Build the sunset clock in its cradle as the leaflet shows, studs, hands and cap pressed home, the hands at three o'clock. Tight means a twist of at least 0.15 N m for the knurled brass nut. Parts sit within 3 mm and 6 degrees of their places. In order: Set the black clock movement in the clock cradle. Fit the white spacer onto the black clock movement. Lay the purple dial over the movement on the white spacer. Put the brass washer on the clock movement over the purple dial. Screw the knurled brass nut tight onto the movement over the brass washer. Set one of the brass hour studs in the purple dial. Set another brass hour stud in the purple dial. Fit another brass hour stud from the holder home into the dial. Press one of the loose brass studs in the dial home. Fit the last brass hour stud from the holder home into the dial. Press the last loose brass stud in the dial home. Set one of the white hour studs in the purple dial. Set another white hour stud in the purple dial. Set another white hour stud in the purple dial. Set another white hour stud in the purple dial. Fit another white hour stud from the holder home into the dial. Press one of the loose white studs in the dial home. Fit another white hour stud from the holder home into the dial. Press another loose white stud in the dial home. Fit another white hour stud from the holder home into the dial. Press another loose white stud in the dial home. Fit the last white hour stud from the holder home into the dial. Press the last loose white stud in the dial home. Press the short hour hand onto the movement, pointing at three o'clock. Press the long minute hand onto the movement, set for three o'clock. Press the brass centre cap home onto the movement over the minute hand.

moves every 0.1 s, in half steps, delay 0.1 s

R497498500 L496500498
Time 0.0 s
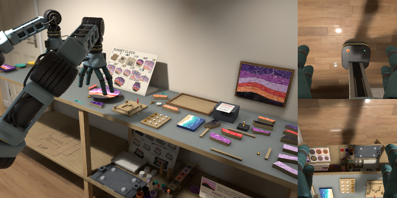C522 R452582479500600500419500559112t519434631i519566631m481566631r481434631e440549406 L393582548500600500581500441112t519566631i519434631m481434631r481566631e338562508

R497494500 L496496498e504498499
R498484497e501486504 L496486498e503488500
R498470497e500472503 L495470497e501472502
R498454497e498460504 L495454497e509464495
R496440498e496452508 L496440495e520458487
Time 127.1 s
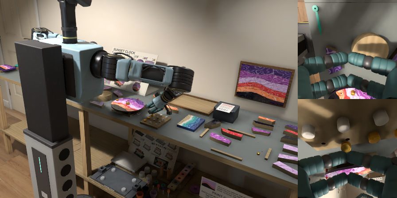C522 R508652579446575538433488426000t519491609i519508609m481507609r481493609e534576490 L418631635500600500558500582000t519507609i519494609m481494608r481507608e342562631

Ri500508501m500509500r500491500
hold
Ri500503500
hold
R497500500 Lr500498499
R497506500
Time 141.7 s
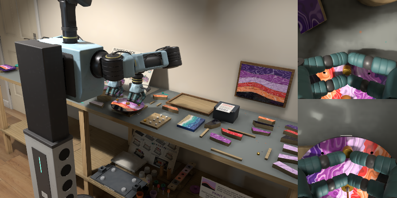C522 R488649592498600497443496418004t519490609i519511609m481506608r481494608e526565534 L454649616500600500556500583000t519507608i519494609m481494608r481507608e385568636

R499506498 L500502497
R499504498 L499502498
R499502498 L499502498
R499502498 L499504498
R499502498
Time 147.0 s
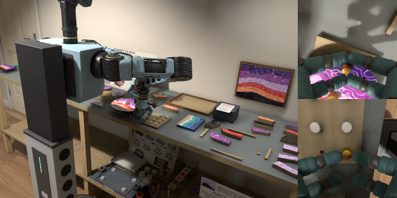C522 R497659562500600500443500418014t519485609i519515609m481515609r481485609e535569506 L488649622500600500597500475000t519507609i519494609m481493608r481507609e413575622

hold
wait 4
Rt500505500i500495500m500495500r500505500
hold
Rt500505500m500495500r500505500
Rt500500499i500500501m500495500r500505500
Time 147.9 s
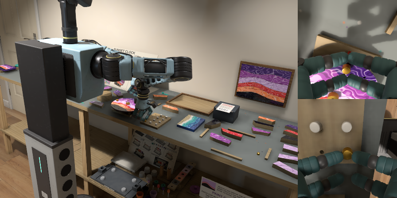C522 R497659562500600500443500418007t519489610i519512609m481511609r481489609e535569506 L488649622500600500597500475000t519507609i519494609m481493608r481507609e413575622

R496500501i500501500m500495500r500505500
Rt500499500m500495500r500505500
R497500500t500501500i500499500m500500499r500500499
Rt500503499i500496498m500498498r500502498
Ri500495497m500498497r500503497
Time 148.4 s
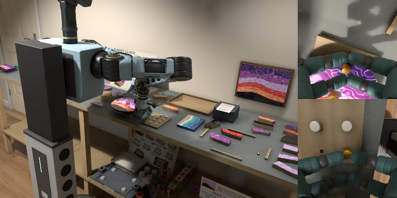C522 R497659563500600500443500418007t519489609i519512609m481507609r481493609e535570506 L488649622500600500597500475000t519507609i519494609m481493608r481507609e413575622

Rm500497498
R497496500t500503499i500496498m500497498
R497488500i500495498m500496498r500503498
R492474503t500504498i500494497m500496497r500504497
R482462509t500504497i500493496m500495497r500505497
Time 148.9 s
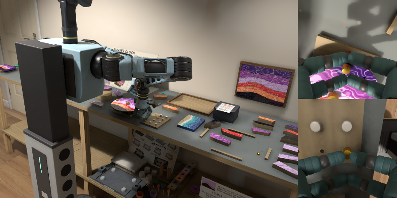C522 R497658563500600500443500418004t519490609i519511609m481506608r481494608e535569506 L488649622500600500597500475000t519507609i519494609m481493608r481507609e413575622

R463456524500516500500
R444460539500544500500
R422468559500572500500
R401476575500596500500e469502619
R388480584500606500500e454510633
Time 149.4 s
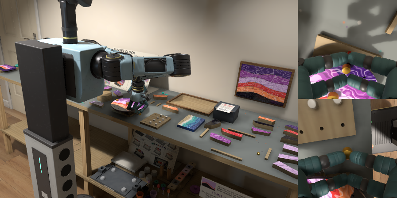C522 R486650571500600500422500438004t519490609i519511609m481506608r481494608e532568521 L488649622500600500597500475000t519507609i519494609m481493608r481507609e413575622

R383482585501606502500e442510627
R395484573501590502500
R418488557501570502500
R447492537501546502500
R474496518
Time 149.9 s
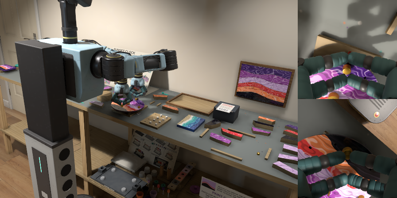C522 R465647587500600499400500502004t519490609i519511609m481506608r481494608e521570543 L488649622500600500597500475000t519507609i519494609m481493608r481507609e413575622

R491498505503508500500
Lr500497499
R499500498 Lm500503499
hold
R500502500500500503500
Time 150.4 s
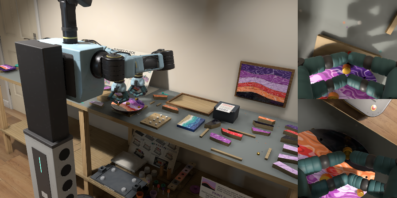C522 R463647588500600500400500508004t519490609i519511609m481506608r481494608e520570544 L488649622500600500597500475000t519507609i519494609m481494609r481506609e413575622

R502506499499500506500 L497500500r500498498
R503510498498500507500 Lm500502498
R502512496498500507500 L499502498
R500514497 L499502498
R499512498 L499502498
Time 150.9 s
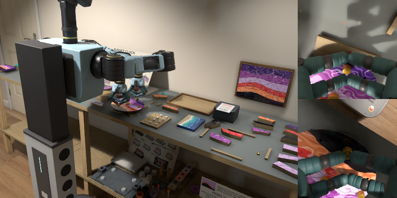C522 R463649588496600499400496508004t519490609i519511609m481506608r481494608e521572542 L488649622500600500597500475000t519507609i519494609m481494609r481506609e413575622

R497510500 L497502500
R497508500 L496502498r500499499
R499506498 L496502498m500501499
hold
R499502498 L499502498
